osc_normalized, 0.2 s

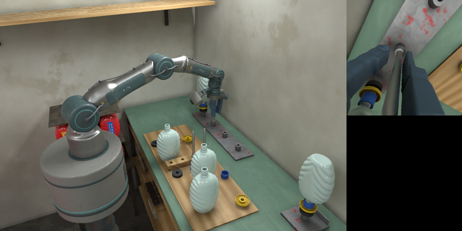R 759 187 103, 0 1 -100, -95 -32 0, 28. Base. Camera 66 -1010 867, 30 82 -49, 93 -37 -5

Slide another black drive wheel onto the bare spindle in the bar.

[0.000, -0.076, 0.150, 0.000, 0.000, 0.000, 0.38, 0.000, 0.000, 0.000]
